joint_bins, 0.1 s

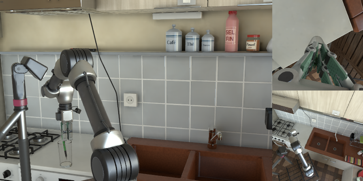R joints -95 36 85 1 60 -82, 272 547 959, -1 -2 -100, -5 -100 2, 9. Camera -125 -977 1483, 46 87 -18, 88 -47 -2

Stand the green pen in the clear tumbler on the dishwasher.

128 128 128 128 128 128 63
